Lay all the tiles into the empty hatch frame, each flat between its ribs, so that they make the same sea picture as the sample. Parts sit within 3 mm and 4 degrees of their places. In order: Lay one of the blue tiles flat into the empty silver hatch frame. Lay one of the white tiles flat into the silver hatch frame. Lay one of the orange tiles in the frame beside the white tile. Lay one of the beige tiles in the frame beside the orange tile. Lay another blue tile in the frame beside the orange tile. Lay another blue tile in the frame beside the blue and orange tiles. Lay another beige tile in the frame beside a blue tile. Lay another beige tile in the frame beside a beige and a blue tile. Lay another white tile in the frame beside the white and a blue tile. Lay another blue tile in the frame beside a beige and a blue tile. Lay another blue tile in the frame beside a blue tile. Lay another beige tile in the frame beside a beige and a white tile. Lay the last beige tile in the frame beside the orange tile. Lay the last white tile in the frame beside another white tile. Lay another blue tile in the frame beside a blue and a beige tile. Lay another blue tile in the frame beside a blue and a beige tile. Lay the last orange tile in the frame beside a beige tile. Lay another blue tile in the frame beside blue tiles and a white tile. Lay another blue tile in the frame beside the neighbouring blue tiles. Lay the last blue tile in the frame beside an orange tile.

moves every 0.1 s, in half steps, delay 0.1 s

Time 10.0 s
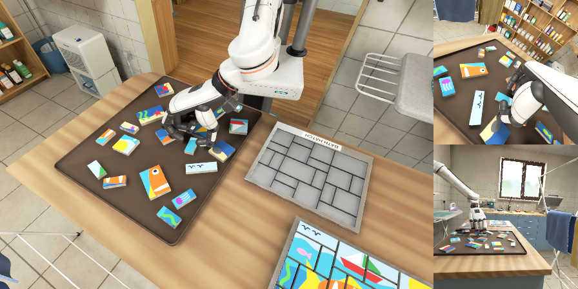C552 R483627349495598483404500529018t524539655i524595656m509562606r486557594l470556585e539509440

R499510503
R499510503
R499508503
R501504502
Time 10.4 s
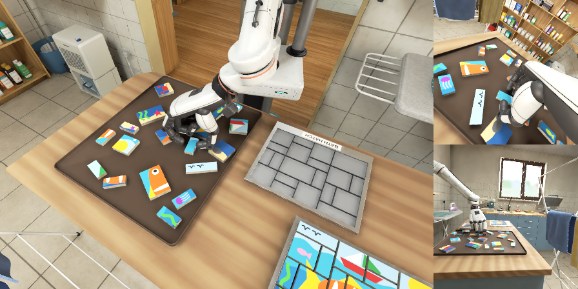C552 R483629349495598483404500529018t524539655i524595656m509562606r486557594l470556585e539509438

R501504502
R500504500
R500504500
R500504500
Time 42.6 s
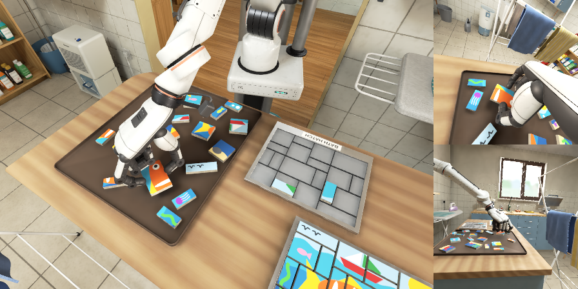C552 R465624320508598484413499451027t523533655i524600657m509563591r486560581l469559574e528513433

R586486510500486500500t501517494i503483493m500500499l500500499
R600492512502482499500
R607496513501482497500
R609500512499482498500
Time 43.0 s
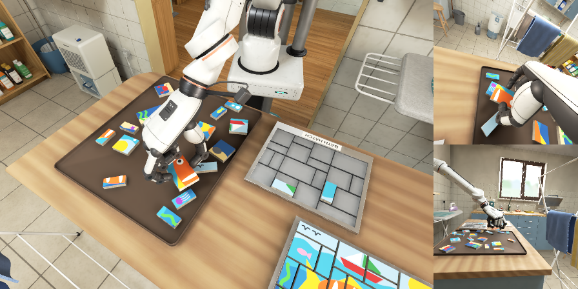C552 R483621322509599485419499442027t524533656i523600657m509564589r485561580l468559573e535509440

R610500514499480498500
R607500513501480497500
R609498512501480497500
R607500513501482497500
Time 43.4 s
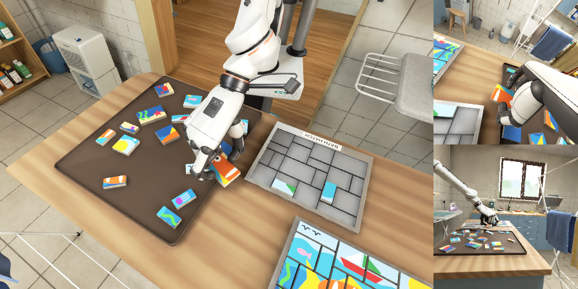C552 R507621324511598486428498431027t524533656i523600657m509564589r485561580l468559573e541507447

R608500514501482497500
R607500513501482497500
R607502513501480497500
R602506511501482497500
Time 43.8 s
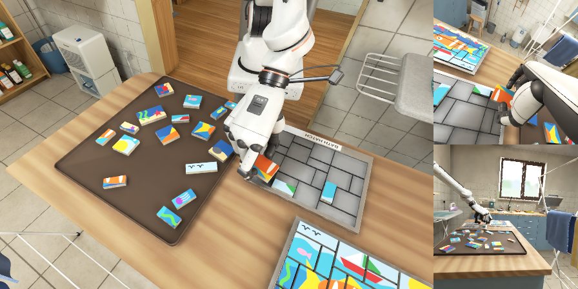C552 R531621327512599488437498422027t524533656i523600657m509564589r485561580l468559573e544505452

R590510510503484496500
R572512508501486497500
R550514506501490497500
R529514503501494497500
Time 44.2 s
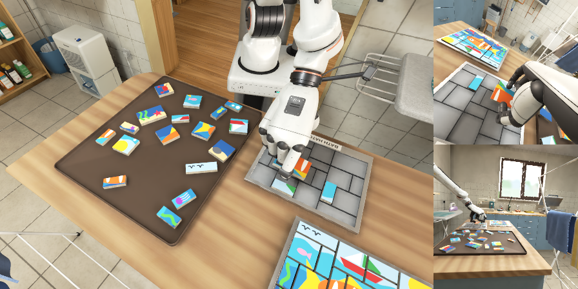C552 R549622328513599490446499416027t524533656i523600657m509564589r485561580l468559573e546505453

R513514503
R502514504
R498510501
R498504501499500498500
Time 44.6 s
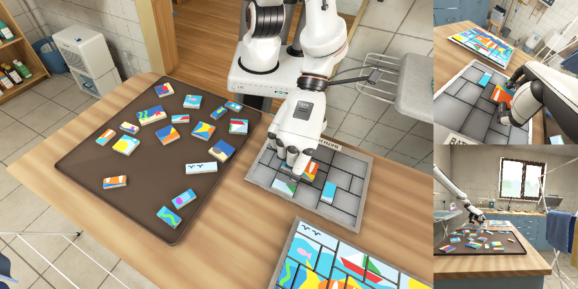C552 R555626329514599491449499414027t524533656i523600657m509564589r485561580l468559573e547506451

hold
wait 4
R498498501
hold
hold
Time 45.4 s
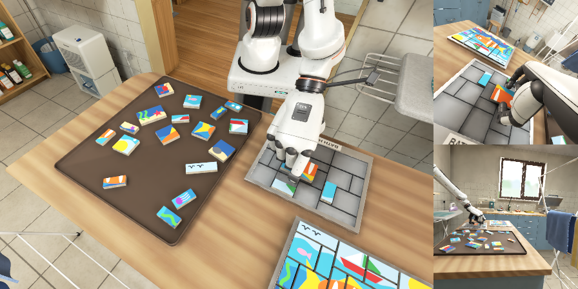C552 R555627329515598490449499414027t524533656i523600657m509564589r485561580l468559573e547506451

R498500501
R498502501499500498500
R496504502497498495500
R496506502
R498506501
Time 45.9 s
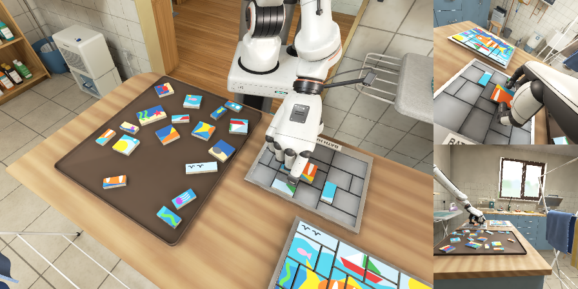C552 R555628329517598490450500413027t524533656i523600657m509564589r485561580l468559573e547506450

R501506502
hold
hold
hold
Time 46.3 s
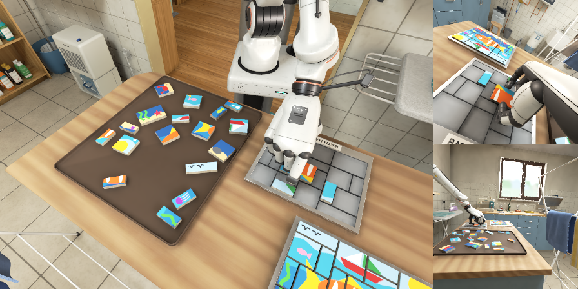C552 R555629329517598489450499413027t524533656i523600657m509564589r485561580l468559573e547506450

hold
R498502501t500509497i501491497
Rt500499500i500499500
R498496501t500500501i500501501
R499484503t500500501
R499480503
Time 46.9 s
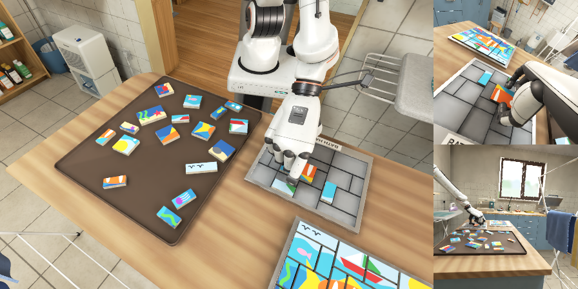C552 R555629329517598489450499413028t524533656i523600657m509564589r485561580l468559573e547506450

Rt500499501i500501501m500499506r500499502l501498503
Rm500499508r501495505l501497505
Rt499498500i499501500m499500508r500497509l501498508
Rm499500508r500499506l501499506
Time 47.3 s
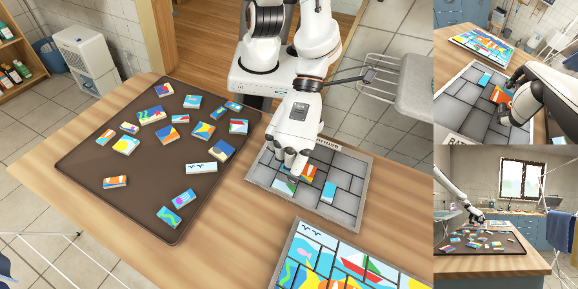C552 R555626329517598489450499413029t523532657i523601659m509563595r486558583l469557576e547506451

R495494503500502500500m500499507r500499504l501499505
R486488507500504500500i500501500m500499506r500500503l501500502
R469484518500510500500r500500503l501500503
R450486530500516500500r500500503
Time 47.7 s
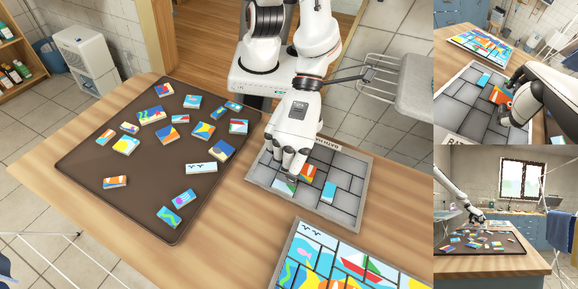C552 R554625329517598489449499414030t523531657i523602658m509562604r486556590l469555583e546505453

R433488541500522500500r500500503
R417490549501528502500
R408492553503532501500
R405496555503532501500
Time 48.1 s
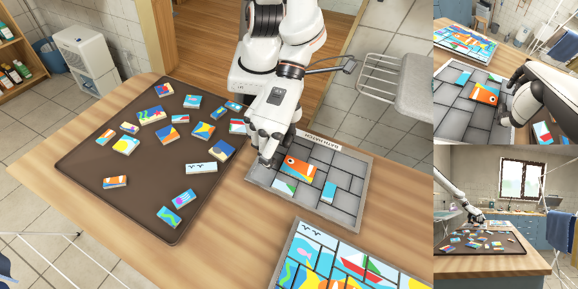C552 R542623336516598487438500422030t523530657i523603658m509562605r486557593l470556585e545504462

R405498555503532501500
R405500555502534504500
R405500555502534504500
R406500554502532504500
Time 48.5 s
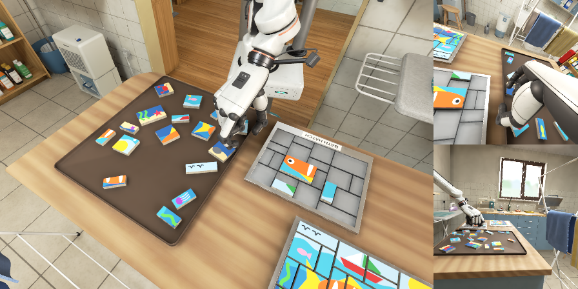C552 R518622350512598484419500442030t523530657i523603658m509562605r486557594l470556585e545504470

R406498554504532503500
R403500556504534503500
R406502554502534504500
R405504555502534504500
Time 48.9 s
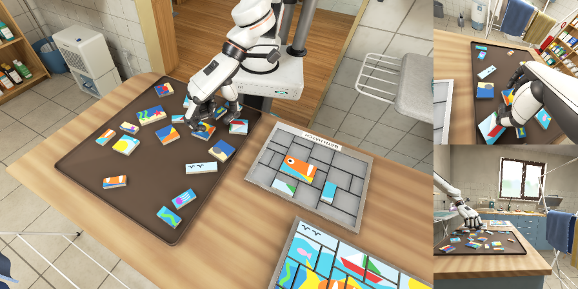C552 R500622360509598482408501460030t523530657i523603658m509562605r486557594l470556585e547505473

R413506549502530504500
R423510543502526504500
R445512533502520504500
R463514521502514504500
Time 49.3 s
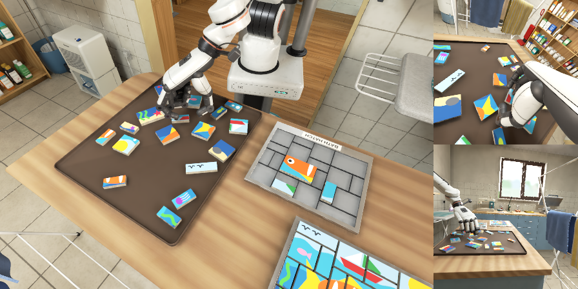C552 R478624373504598481401501485030t523530657i523603658m509562605r486557594l470556585e548505471

R480512510502508504500
R493508504
R498504501
hold
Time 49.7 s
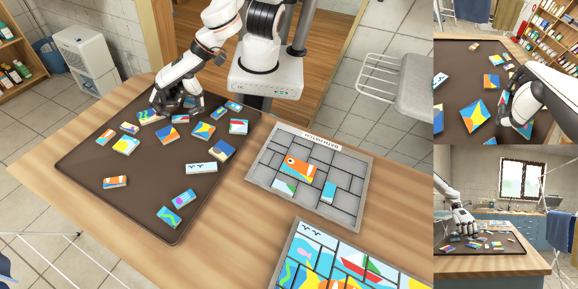C552 R473626376501598482400500492030t523530657i523603658m509562605r486557594l470556585e546504468

hold
hold
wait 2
R503500501
hold
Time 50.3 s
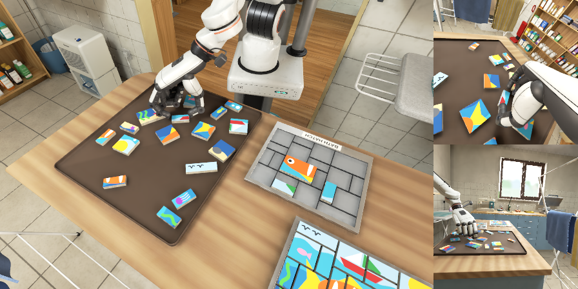C552 R473627376501598482400499492030t523530657i523603658m509562605r486557594l470556585e546504468

hold
hold
R500504500
R499508498500502500500
R499512498
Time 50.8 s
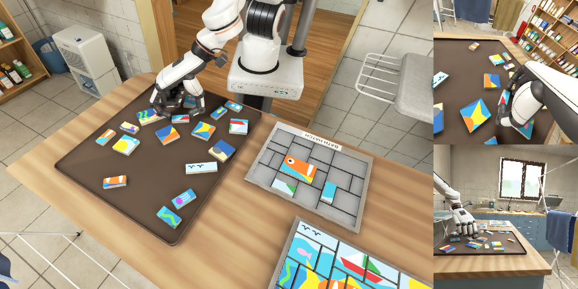C552 R473627375501598482400499492030t523530657i523603658m509562605r486557594l470556585e546504468

R500512500
R501510502
R501506502
hold
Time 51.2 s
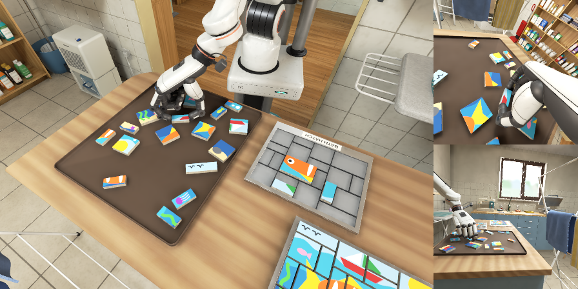C552 R473630375501598482400499492030t523530657i523603658m509562605r486557594l470556585e545504466

R500500500
hold
Rt501505498i501495498
hold
hold
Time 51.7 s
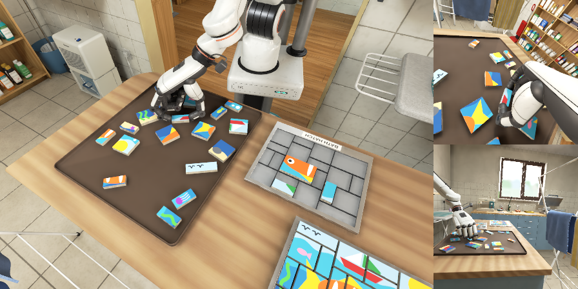C552 R473630375501598482400499492029t523531656i523602658m509562605r486557594l470556585e545504466

Rt500502500m500500499r500501499l500500499
Rt500503500m500500496r500501497l500500497
Rt501505498i501495498m500500495r500500496l501500496
Rm500500495r500500496l501501496
Rt501506497i501494497m500500496r500500496l501501497
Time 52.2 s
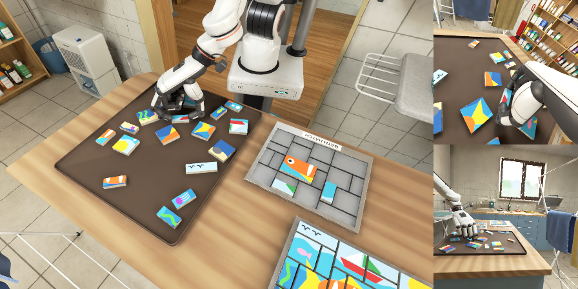C552 R473630375501598482400499492027t523533656i524600657m509562602r486557591l470556582e545504466

Rt500507498m500500496r500501496l500501497
Rt500510497i501492497m500500496r500501497l500501497
Ri501491497r500501497
Rt500511497i501490497m500501498r499501497l500501498
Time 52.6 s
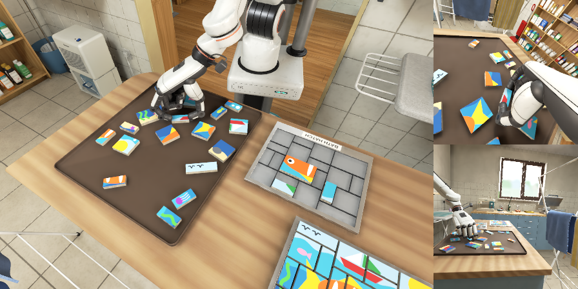C552 R473630375501598482400499493027t524533655i524600656m509562596r486558586l470557578e545504466

hold
Rt501512497i502489497m500501498r499501498l500500498
Rt501513496m500500497r500502498l501500498
Ri502488496r500502498
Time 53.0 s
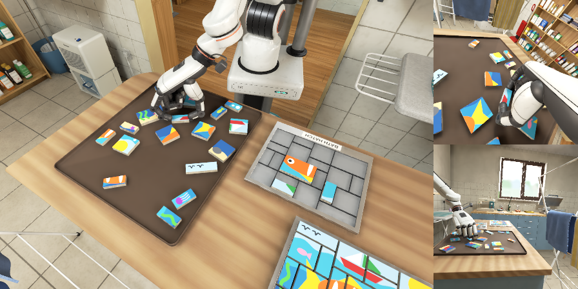C552 R473630375501598482400499492027t523533655i523600657m509563594r486559583l469558575e545504466

R500492500
R500478500t501514495i502486495m500501498r500501498l500501499
R505468497500502500500
R513470491
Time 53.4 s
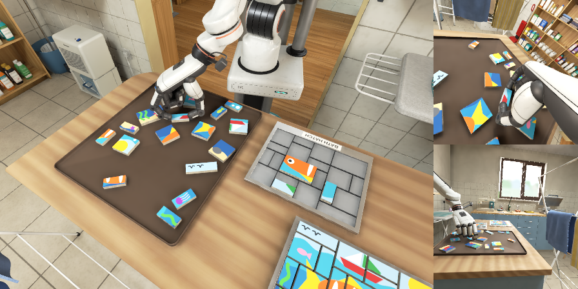C552 R473628375501598482400499493027t523533655i524600657m509563591r486560581l469559574e545504467

R526476480500506500500
R543480469502510499500
R563484452502514499500
R581492439500518500500
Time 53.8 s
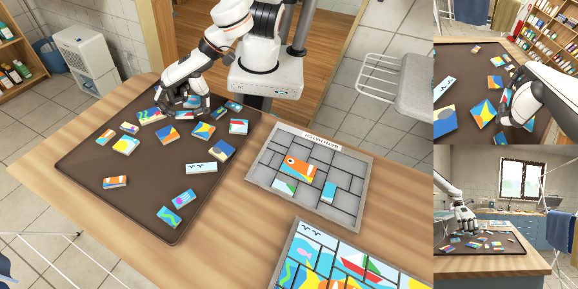C552 R477623372500598482400499497028t523533655i524600657m509564590r486561581l469559573e546504469

R594496430499522498500
R598500428501522497500
R601502424501522497500
R601502424501522497500
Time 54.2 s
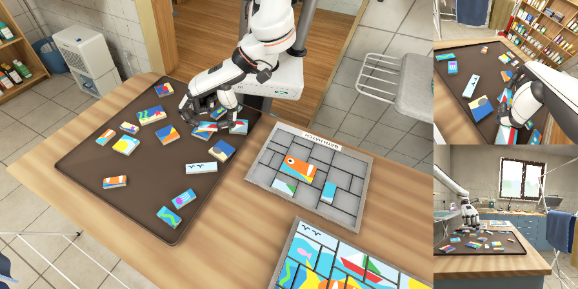C552 R498621356496598482401498514028t523533655i524600657m509564590r486561581l469559573e544505456

R601500424500522496500
R598500428498522496500
R600502427499522498500
R601504424499522498500
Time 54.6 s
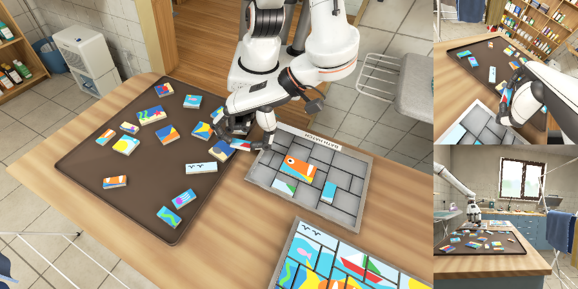C552 R520621340493598483405499531028t523533655i524600657m509564590r486561581l469559573e548510436

R589508432498518496500
R578510442498516496500
R557510458498512496500
R536510473498508496500
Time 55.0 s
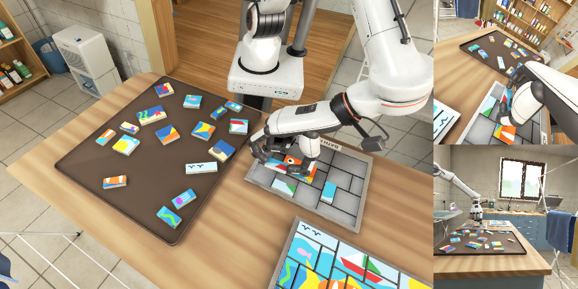C552 R540622325491598484411499546028t523533655i524600657m509564590r486561581l469559573e557520417

R517510485
R504510495499500498500
R498508501
R498504501
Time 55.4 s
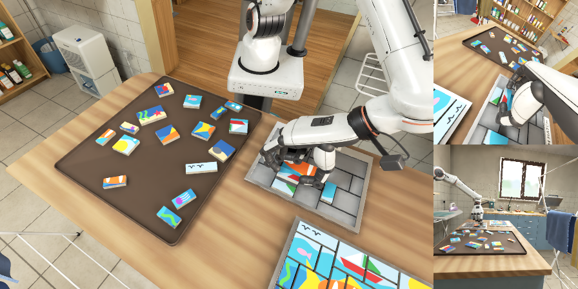C552 R546625321491598485413500549028t523533655i524600657m509564590r486561581l469559573e559524412

R498502501
hold
hold
hold
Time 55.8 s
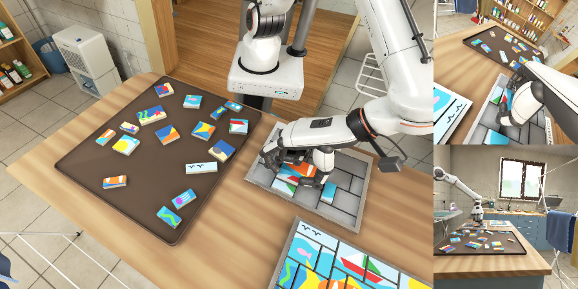C552 R546626321491598484413500549028t523533655i524600657m509564590r486561581l469559573e559524412

hold
hold
R497496504
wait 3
R499500503
R497504504500502500500
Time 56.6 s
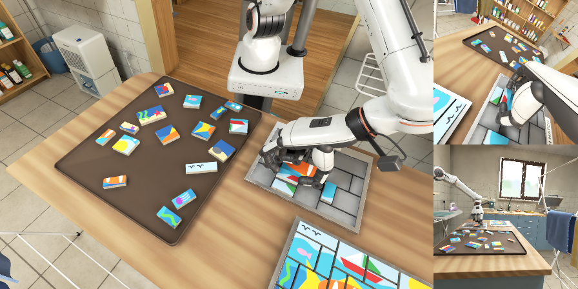C552 R545626321491598484413500549028t523533655i524600657m509564590r486561581l469559573e559524412

R497508504
R499508503
R499508503
R499508503
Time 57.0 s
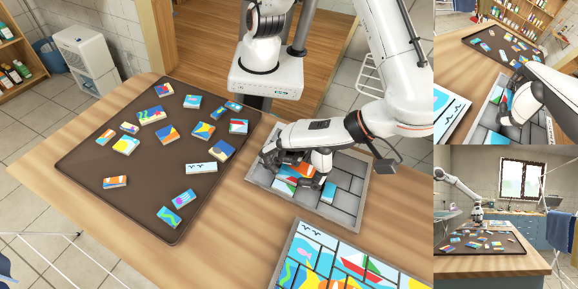C552 R545628321491598485413500550028t523533655i524600657m509564590r486561581l469559573e559525412

R499506503
R499502503
R499502503
hold
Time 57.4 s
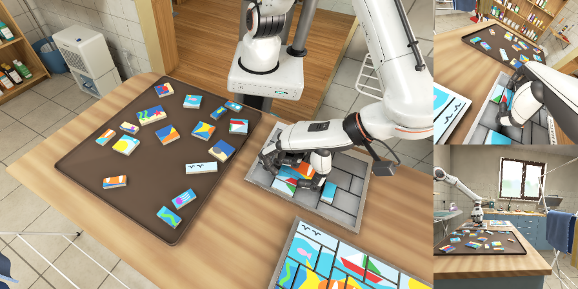C552 R546629321491598484413500550028t524533655i524600657m509564590r486561581l469559573e560525411

hold
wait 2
Rt500511497i501490497m500500499r500500499l500500499
Rt500504499i500496499m500500499l500500499
Rt500499500i500501500m500500501r500500501l500500501
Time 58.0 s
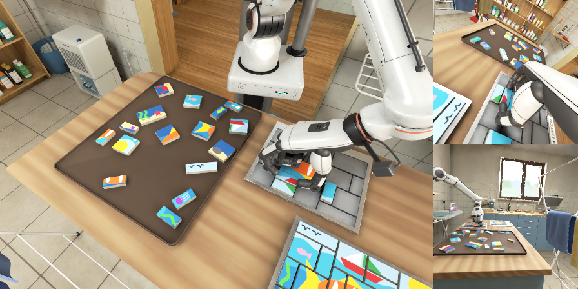C552 R546629321491598485413500550028t524533655i524600657m509564589r486561580l469559573e560525411

Rt500498500m500500501r500500501l500500501
Rt500497500i500503502
Ri499503503
Rt500498501
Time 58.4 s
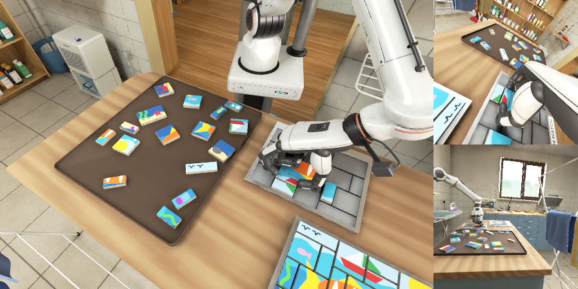C552 R546629321491598485413500550029t524532655i524601657m509564590r486561581l468559573e560525411

Ri499500500m500499502r500499501l501499501
R498496501t499500502m500499507r500500504l500500504
R498488501m500500508r500500506l501498506
R499480503m500500509r500499504l501499504
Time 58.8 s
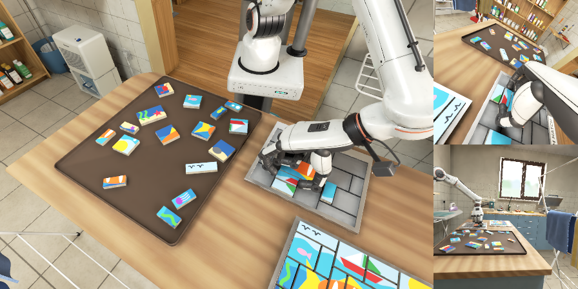C552 R546629321491598485413500550032t523530657i523603659m509563595r486560584l468559576e560525411

R499482503t500501500m500499507r499499503l502497505
Rm500499506r499500503l501498504
Rr500500503l501498504
Rr500500503l500500503
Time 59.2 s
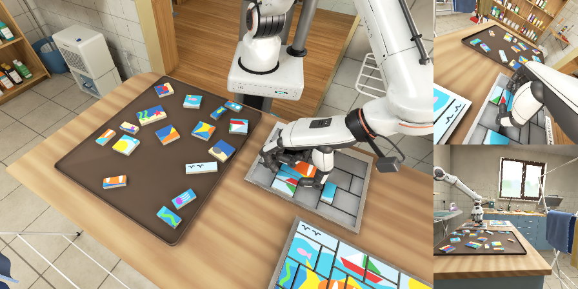C552 R546626321491598484413500550031t523530657i523603659m509562603r485559589l470556581e559524412

R497496504m500500501
R488492506500494500500r500499502
R475486513500486500500
R452482524499478498500r500499501
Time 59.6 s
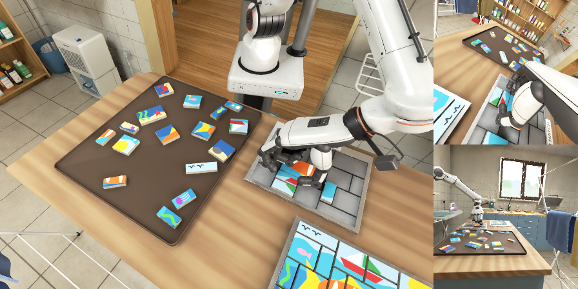C552 R544626322491598484412500547030t523531657i523603659m509562605r486558592l469555584e559524413

R430484535497468499500r500499501
R411486545498458501500r500499501
R398488552501452502500
R390492554501452502500
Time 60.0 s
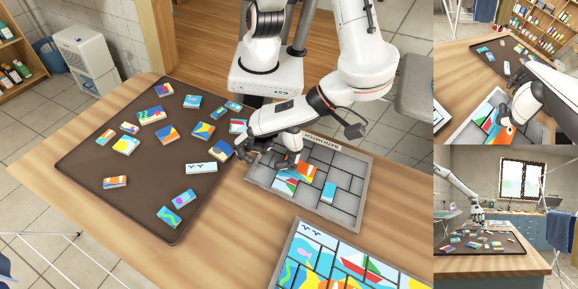C552 R528623330496598482402500521030t523531657i523603659m509562605r486557593l469555584e552514427

R387496555500454500500
R389498556500456500500
R391498555499458503500
R389498554499460503500
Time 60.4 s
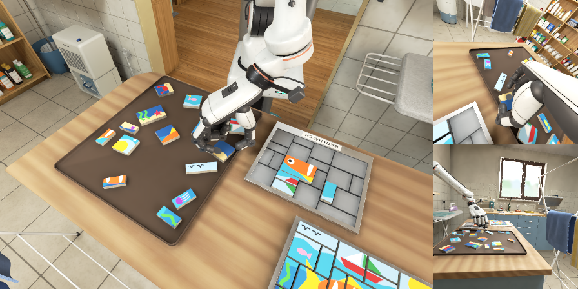C552 R504622341504598483401501485030t523531657i523603659m509562605r486557593l469555584e544506448

R394498552499464503500
R406496545499470503500
R417496540499474503500
R433498532499480503500
